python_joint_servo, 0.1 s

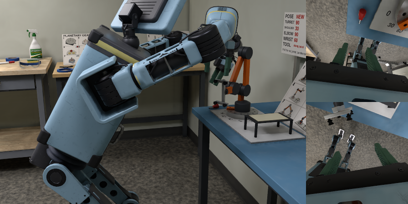R joints 145 12 -87 82 -62 105 -145, 465 -24 248, -9 -4 -99, 63 -78 -2, 86. L joints 138 38 -110 67 124 -111 38, 532 306 130, -47 -7 -88, 16 -99 0, 45. Torso joints 368. Base. Camera 152 -1373 500, 4 96 -27, 100 -5 -1
right.servo_j([2.534, 0.212, -1.520, 1.433, -1.078, 1.833, -2.534])
right.gripper.move(0.086)
left.servo_j([2.404, 0.657, -1.919, 1.167, 2.156, -1.930, 0.667])
left.gripper.move(0.045)
torso.move(0.368)
base.move(0.000, 0.000, 0.000)

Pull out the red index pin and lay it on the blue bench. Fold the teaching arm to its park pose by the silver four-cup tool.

finish()
